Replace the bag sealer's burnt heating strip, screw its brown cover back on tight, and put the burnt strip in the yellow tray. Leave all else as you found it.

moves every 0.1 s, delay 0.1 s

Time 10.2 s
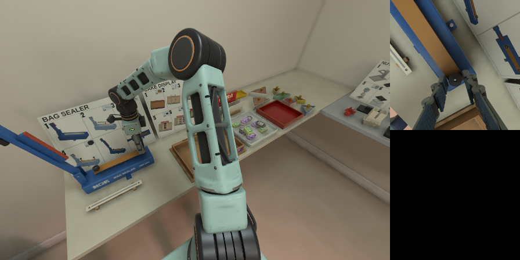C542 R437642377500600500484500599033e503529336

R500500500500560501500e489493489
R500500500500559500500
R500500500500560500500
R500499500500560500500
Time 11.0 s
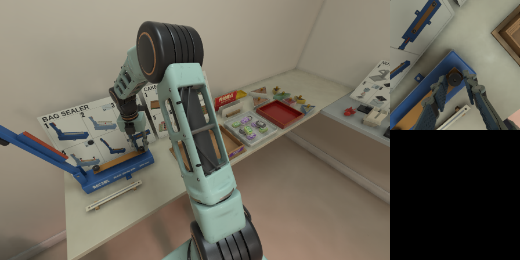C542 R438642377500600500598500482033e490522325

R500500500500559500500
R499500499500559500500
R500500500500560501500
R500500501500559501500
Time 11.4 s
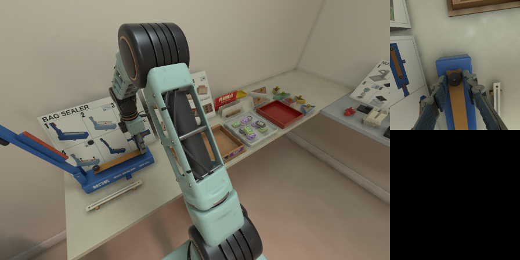C542 R437642377500600500557500418033e485522321

R501500500500559500500e489499492
R500500500500560500500
R500500500500560500500
R500500499500547500467
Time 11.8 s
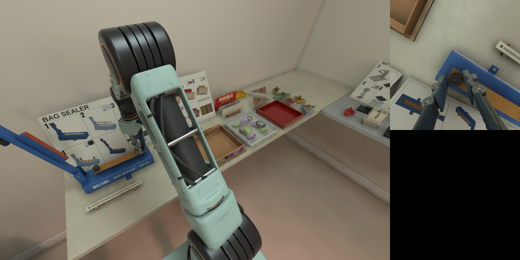C542 R438642377500600500472500404033e480522317

R500500500500523500500
hold
hold
hold
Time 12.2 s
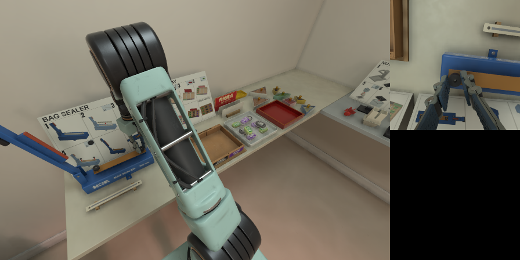C542 R438642377500600500443500418024e477522315

hold
R500500500500486500500
R500500500500463500500
R500500500500446500500
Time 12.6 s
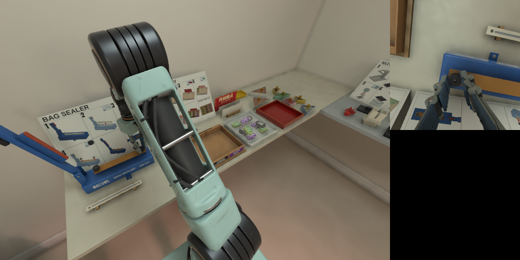C542 R438642377500600500457500410024e477522316

R500500500500441500500
R500500500500440500500e516500511
R500500500500440500500
R500500500500440500500
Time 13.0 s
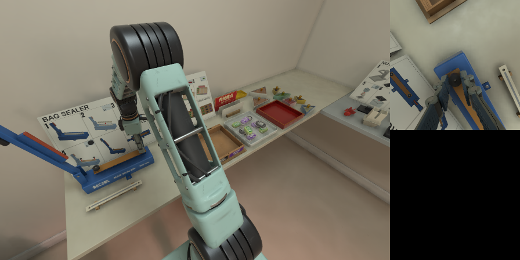C542 R438642377500600500542500409024e483522320

R500500499500441500500
R500500499500441500500
R500500499500440499500e515503512
R500500499500440499500
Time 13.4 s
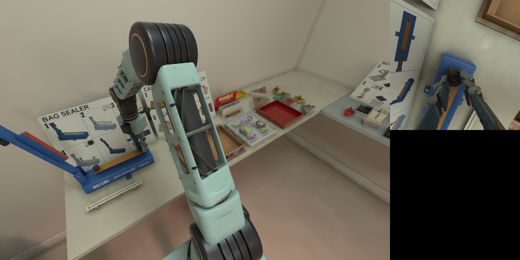C542 R438642377500600500599500487024e490523325

R500500500500440500500
R500500500500441500500
R500500500500440499500
R500500500500440499500
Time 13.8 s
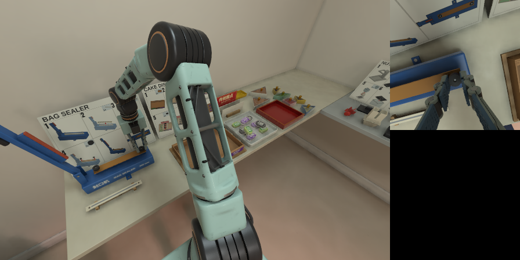C542 R438642377500600500579500561023e494524329

R500500500500440499500e515507513
R500500499500441500500
R500500499500440500500
R500500499500440500500
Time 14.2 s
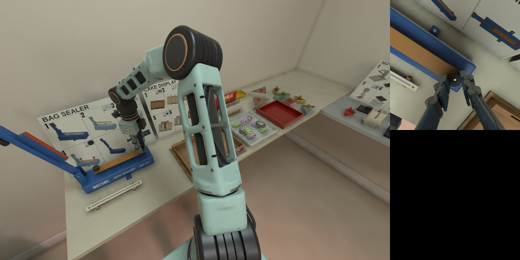C542 R438642377500600500491500600023e502528335

R500500500500440500500e515511513
R500500500500439500500
R500500500500440500500
R500500499500440499500e514514514
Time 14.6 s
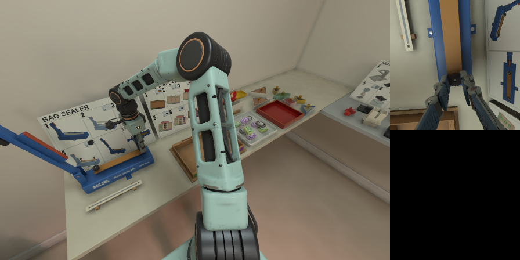C542 R438642377500600500423500563023e506531339

R500500499500440499500
R500500500500454500500
R500500500500478500500
hold
